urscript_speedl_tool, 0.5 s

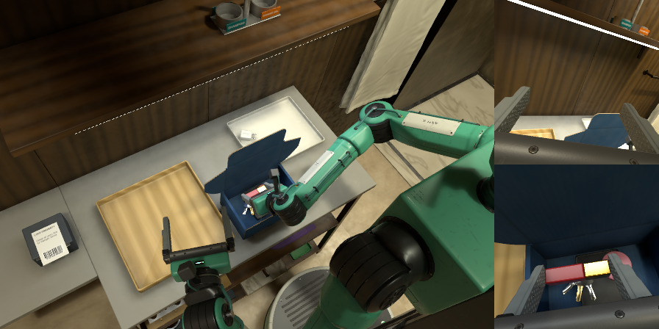R 128 1150 591, -37 71 60, 86 0 52, 75. L -40 789 338, -17 7 98, 98 -13 18, 110. Base. Camera 1286, 7 85 51, 100 -9 0

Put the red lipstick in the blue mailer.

speedl(in_tool([-0.026, -0.002, 0.063, 0.01, 0.02, -0.02]), a=5) # right
rq_move(95) # right
speedl(in_tool([0.000, 0.000, 0.000, 0.00, 0.00, 0.00]), a=5) # left
rq_move(0) # left
set_base([0.000, 0.000, 0.000])
